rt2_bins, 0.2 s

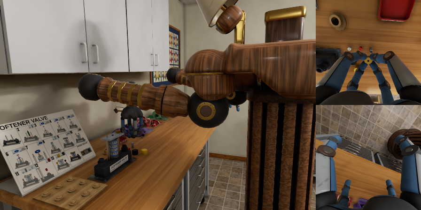R 248 -722 1133, 0 0 -100, 25 97 0, 195, tips 0 -110 179, 109 0 179, 0 109 179, -109 0 179. L 648 -107 1041, 1 -1 -100, 81 -58 1, 17, tips 0 19 178, 19 0 179, -1 -18 178, -18 1 177. Base. Camera -104 876 1411, 50 -85 -15, -87 -50 -3

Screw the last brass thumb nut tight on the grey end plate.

0 128 128 128 128 128 128 0 128 128 128 128 128 128 128 128 128 128 128 128 120 159 149 128 128 154 252 128 128 128 128 128 128 128 128 128 128 128 128 128 128 128
